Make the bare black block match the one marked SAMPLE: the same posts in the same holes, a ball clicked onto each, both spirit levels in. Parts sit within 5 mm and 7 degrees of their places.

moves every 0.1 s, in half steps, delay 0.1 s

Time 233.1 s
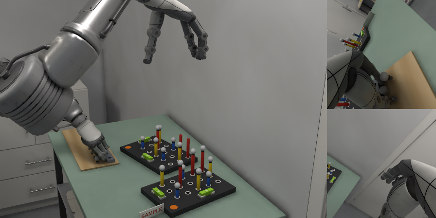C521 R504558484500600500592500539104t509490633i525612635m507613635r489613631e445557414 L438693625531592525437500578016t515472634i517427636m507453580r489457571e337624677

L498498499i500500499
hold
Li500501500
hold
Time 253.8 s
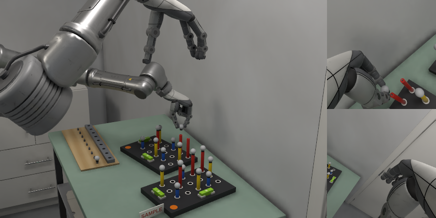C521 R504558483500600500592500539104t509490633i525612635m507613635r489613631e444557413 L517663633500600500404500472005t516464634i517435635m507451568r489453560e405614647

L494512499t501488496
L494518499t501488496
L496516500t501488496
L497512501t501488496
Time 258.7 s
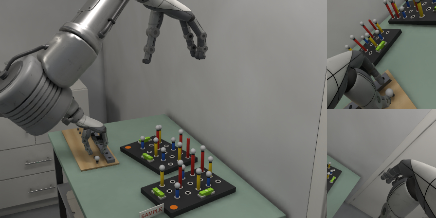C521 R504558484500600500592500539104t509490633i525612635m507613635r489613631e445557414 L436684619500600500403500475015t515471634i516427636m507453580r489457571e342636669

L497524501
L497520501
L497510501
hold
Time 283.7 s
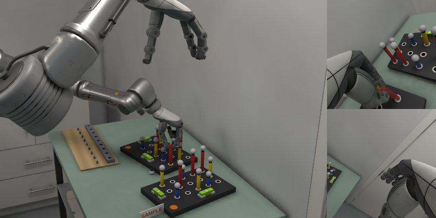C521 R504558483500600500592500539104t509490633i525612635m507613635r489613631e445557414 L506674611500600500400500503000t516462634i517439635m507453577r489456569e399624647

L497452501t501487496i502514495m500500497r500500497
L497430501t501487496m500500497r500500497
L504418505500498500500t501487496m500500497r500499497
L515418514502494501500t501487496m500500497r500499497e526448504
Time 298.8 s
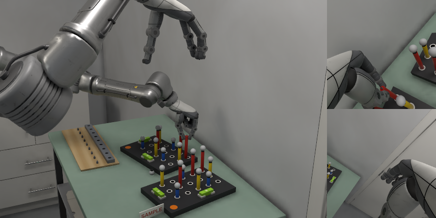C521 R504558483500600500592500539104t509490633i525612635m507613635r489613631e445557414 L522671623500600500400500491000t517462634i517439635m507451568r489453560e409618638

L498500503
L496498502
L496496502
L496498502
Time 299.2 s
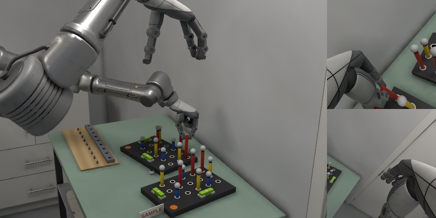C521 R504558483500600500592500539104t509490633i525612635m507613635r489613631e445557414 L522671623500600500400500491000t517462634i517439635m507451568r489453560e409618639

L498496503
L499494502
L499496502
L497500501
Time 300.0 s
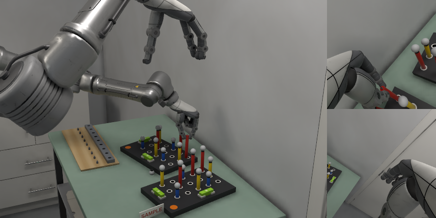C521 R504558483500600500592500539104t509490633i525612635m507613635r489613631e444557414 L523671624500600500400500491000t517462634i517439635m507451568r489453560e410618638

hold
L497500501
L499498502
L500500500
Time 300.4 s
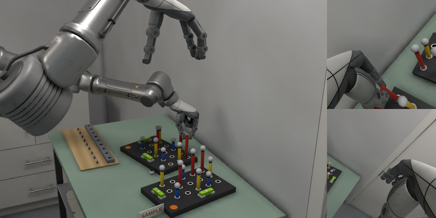C521 R504558483500600500592500539104t509490633i525612635m507613635r489613631e445557414 L522671624500600500400500491000t517462634i517439635m507451568r489453560e410618638

L498498499t501486495i502512496
L498496499
L498498499
L498496499
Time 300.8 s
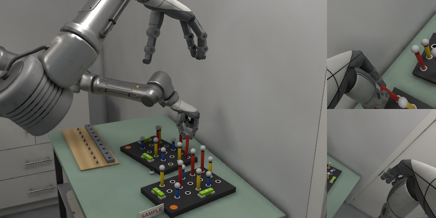C521 R504558483500600500592500539104t509490633i525612635m507613635r489613631e445557414 L523671623500600500400500491000t517461634i517439636m507451568r489453560e410617638

L497494498t501487496i502514495
L497498498
hold
L497502501
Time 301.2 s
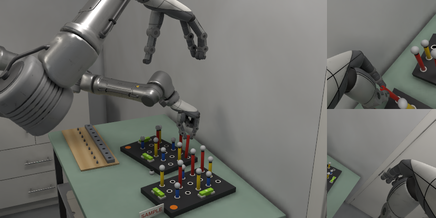C521 R504558483500600500592500539104t509490633i525612635m507613635r489613631e444557414 L523670623500600500400500491000t517461634i517438636m507451568r489453560e410617637

L496504502
hold
hold
Lt501487496
L496500500t501487496
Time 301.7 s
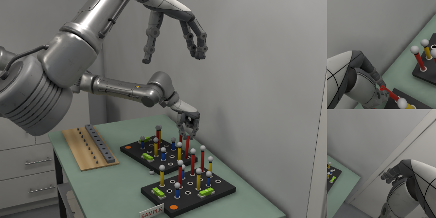C521 R504558483500600500592500539104t509490633i525612635m507613635r489613631e445557414 L523671623500600500400500491000t517461634i517439636m507451568r489453560e410618637

L497500498t501487496
L496500500t501487496
L494496499t501487496
L494498499t501487496
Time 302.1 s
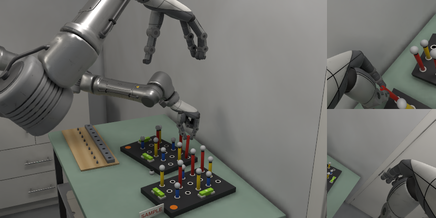C521 R504558483500600500592500539104t509490633i525612635m507613635r489613631e445557414 L523671623500600500400500491000t517461634i517439636m507451568r489453560e410618637

L494496499t501487496
Lt501487496
L493498500t501487496
Lt501487496
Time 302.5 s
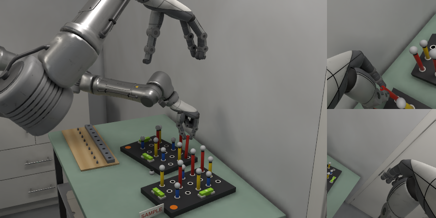C521 R504558483500600500592500539104t509490633i525612635m507613635r489613631e444557414 L523670622500600500400500491000t517461634i517439636m507451568r489453560e410618638

L496502500t501487496
L497504501t501487496
L497504501t501487496
Lt501487496
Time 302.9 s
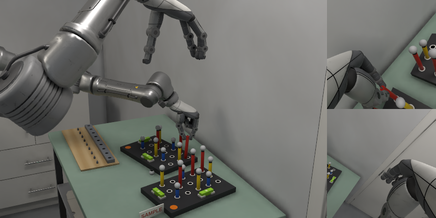C521 R504558483500600500592500539104t509490633i525612635m507613635r489613631e444557414 L522671622500600500400500491000t517461634i517439636m507451568r489453560e410618638

Lt501487496
L495500501t501487496
Lt501487496
L493500503t501487496
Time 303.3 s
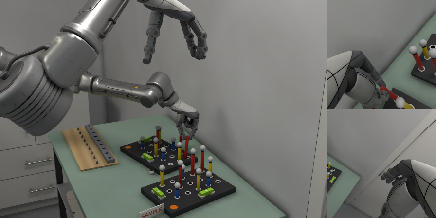C521 R504558483500600500592500539104t509490633i525612635m507613635r489613631e445557414 L522671622500600500400500491000t517461634i517439636m507451568r489453560e410618638

L493498503t501487496
Lt501487496
L495496501t501487496
L493496503t501487496
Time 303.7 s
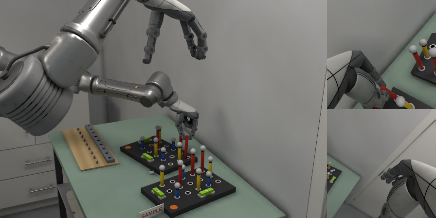C521 R504558483500600500592500539104t509490633i525612635m507613635r489613631e445557414 L522671622500600500400500491000t517461634i517439636m507451568r489453560e409618638

L493498503t501487496
L496500502t501487496
L497502501t501487496
L497504501t501487496
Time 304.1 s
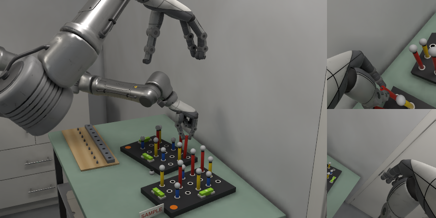C521 R504558483500600500592500539104t509490633i525612635m507613635r489613631e444557414 L522671623500600500400500491000t517461634i517439636m507451568r489453560e409618639

Lt501487496
Lt501487496
L497500501t501487496
L498498503t501487496
L497500505t501487496
L495498504t501487496
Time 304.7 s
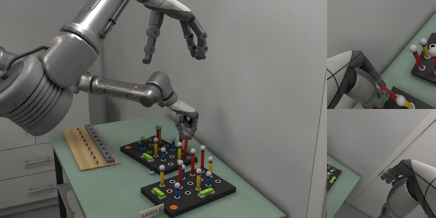C521 R504558483500600500592500539104t509490633i525612635m507613635r489613631e445557414 L522671623500600500400500491000t517461634i517439636m507451568r489453560e409618638

L496496502t501487496
L496498502t501487496
L499496502t501487496
L499494502t501487496
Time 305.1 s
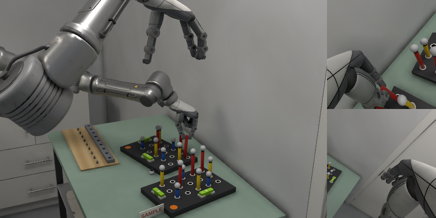C521 R504558483500600500592500539104t509490633i525612635m507613635r489613631e444557414 L522671623500600500400500491000t517461634i517439636m507451568r489453560e409618639

L499496502t501487496
L496500502t501487496
L497502501t501487496
L497504501t501487496
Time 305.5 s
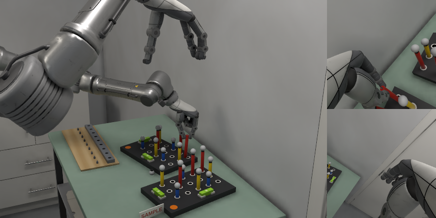C521 R504558483500600500592500539104t509490633i525612635m507613635r489613631e444557414 L522670624500600500400500491000t517461634i517439636m507451568r489453560e409618638

L496504500t501487496
Lt501487496
Lt501487496
L497500501t501487496
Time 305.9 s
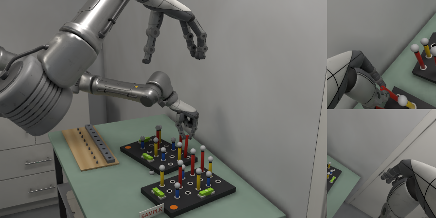C521 R504558483500600500592500539104t509490633i525612635m507613635r489613631e444557414 L522671624500600500400500491000t517461634i517439636m507451568r489453560e409618638

L499500502t501487496
L499500502t501487496
L500496500t501487496
Lt501487496
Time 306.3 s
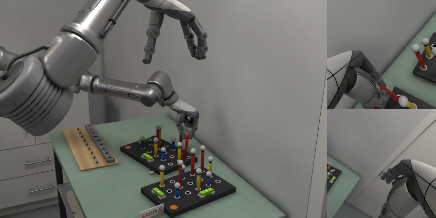C521 R504558483500600500592500539104t509490633i525612635m507613635r489613631e445557414 L523671624500600500400500491000t517461634i517439636m507451568r489453560e410618638

L498498499t501487496
L498496499t501487496
L498496499t501487496
L497498501t501487496
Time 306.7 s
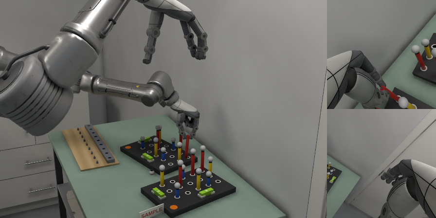C521 R504558483500600500592500539104t509490633i525612635m507613635r489613631e444557414 L523670623500600500400500491000t517461634i517439636m507451568r489453560e410618638

L497500501t501487496
L497502501t501487496
L497504501t501487496
Lt500487496
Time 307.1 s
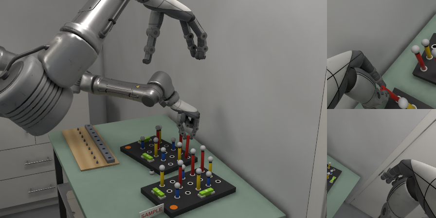C521 R504558483500600500592500539104t509490633i525612635m507613635r489613631e444557414 L523671623500600500400500491000t517461634i517439636m507451568r489453560e410618637

L495502501t500487496
L495500501t500487496
L497500501t500487496
L498500499t500487496
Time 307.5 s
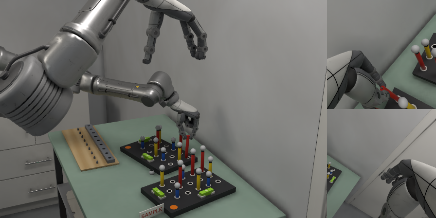C521 R504558483500600500592500539104t509490633i525612635m507613635r489613631e445557414 L523671623500600500400500491000t517461634i517439636m507451568r489453560e410618637

L498498496t500487496
L495496497t500487496
Lt500487496
L497496501t500487496
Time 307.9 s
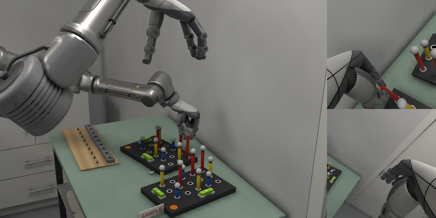C521 R504558483500600500592500539104t509490633i525612635m507613635r489613631e445557414 L523670623500600500400500491000t517461634i517439636m507451568r489453560e410618637

L497496498t500487496
Lt500487495
L496500500t500487495
L496502502t500487496
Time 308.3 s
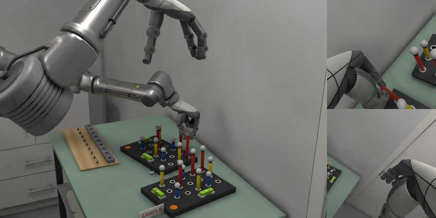C521 R504558483500600500592500539104t509490633i525612635m507613635r489613631e444557414 L523670622500600500400500491000t517461634i517439636m507451568r489453560e410618637

L496504502t500487496
L497504501t500487496
Lt500487496
L495504501t500487496
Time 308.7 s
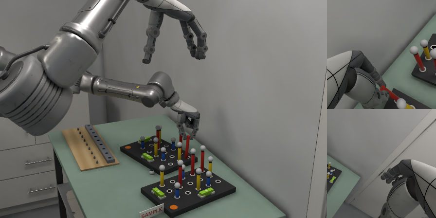C521 R504558483500600500592500539104t509490633i525612635m507613635r489613631e444557414 L523671622500600500400500491000t517461634i517439636m507451568r489453560e410618637

L493500503t500487496
L495500501t500487496
Lt500487496
L497502498t500487496
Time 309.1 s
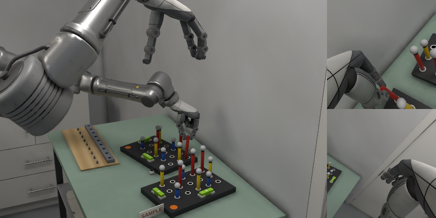C521 R504558483500600500592500539104t509490633i525612635m507613635r489613631e445557414 L523671622500600500400500491000t517461634i517439636m507451568r489453560e410618637

Lt500487496
L497504501t500487496
Lt500487496
L495502501t500487496
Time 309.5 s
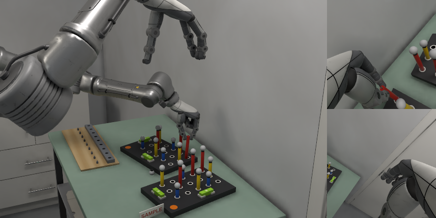C521 R504558483500600500592500539104t509490633i525612635m507613635r489613631e445557414 L523671622500600500400500491000t517461634i517439636m507451568r489453560e410618637

L490500501t500487496
L491500504t500487496
Lt500487496
L495498501t500487496
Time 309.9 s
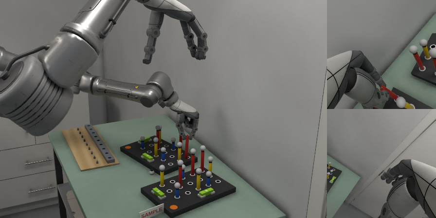C521 R504558483500600500592500539104t509490633i525612635m507613635r489613631e445557414 L522671622500600500400500491000t517461634i517439636m507451568r489453560e410618638

Lt500487496
L495496501t500487496
Lt500487496
Lt500487496
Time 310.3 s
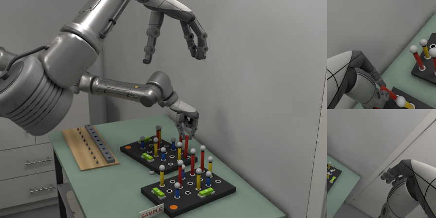C521 R504558483500600500592500539104t509490633i525612635m507613635r489613631e445557414 L522670623500600500400500491000t517462634i517439636m507451568r489453560e409619638

L496496502t500487496
Lt500487496
Lt500487496
Lt500487496
L496494500t500487495
L496490500t500487495
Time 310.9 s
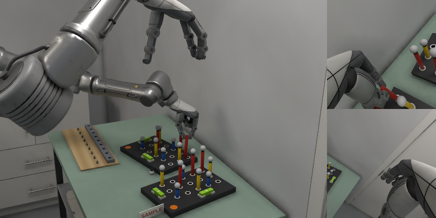C521 R504558483500600500592500539104t509490633i525612635m507613635r489613631e444557414 L522670623500600500400500491000t517462634i517439636m507451568r489453560e409618638

L496488502t500487496
L497488501t500487496
L497490501t500487496
Lt500487496
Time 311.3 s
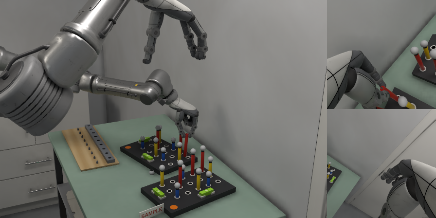C521 R504558483500600500592500539104t509490633i525612635m507613635r489613631e444557414 L522668623500600500400500491000t517462634i517439636m507451568r489453560e409618639

Lt500487496
Lt500487496
Lt500487496
L498498503499488497500t500487496
L500500504500476496500t500487496
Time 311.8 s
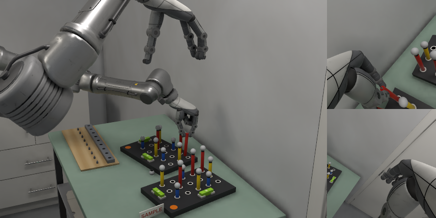C521 R504558483500600500592500539104t509490633i525612635m507613635r489613631e444557414 L522668623500600500400500490000t517462634i517439636m507451568r489453560e409618639

L500500504500470496500t500487496
L501500505500468496500t500487496
L501500505500468496500t500487496
L501500505500470496500t500487496
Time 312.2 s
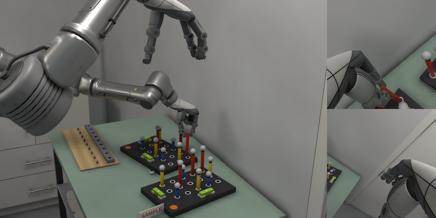C521 R504558483500600500592500539104t509490633i525612635m507613635r489613631e444557414 L523668624503600500404502471000t517462634i517439636m507451568r489453560e410620636

L501498503500482496500t500487496
L498498503501494498500t500487496
Lt500487496
L496498500t500487496
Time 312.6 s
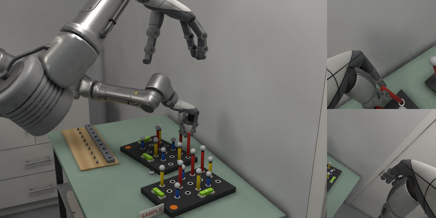C521 R504558483500600500592500539104t509490633i525612635m507613635r489613631e445557414 L524669625505600501409504458000t517462634i517439636m507451568r489453560e410622633

Lt500487496
L497502501t500487496
L498506503t500487496
L497508505t500487496
L498510503t500487496
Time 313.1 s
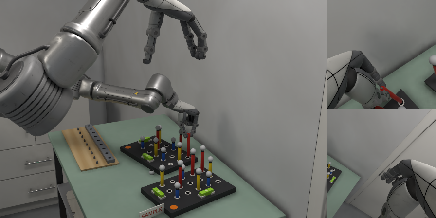C521 R504558483500600500592500539104t509490633i525612635m507613635r489613631e444557414 L524669625505600501409505458000t517462634i517439636m507451568r489453560e410622633

L497510501t500487496
L496508500t500487496
L495510501t500487496
L497498501t500487496
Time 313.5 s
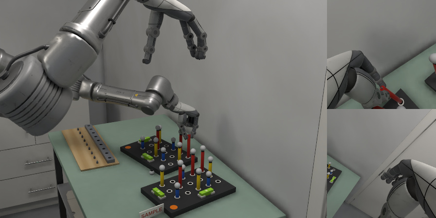C521 R504558483500600500592500539104t509490633i525612635m507613635r489613631e444557414 L524671625505600501409505458000t517462634i517439636m507451568r489453560e410622632

Lt500487495
Lt500487495
Lt500487495
Lt500487496
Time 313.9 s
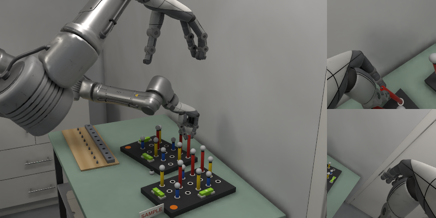C521 R504558484500600500592500539104t509490633i525612635m507613635r489613631e445557414 L524671625504600501409504458000t517462634i517439636m507451568r489453560e410623632

Lt500487496
L496496500t500487496
L497492501t500487496
L497488501t500487496
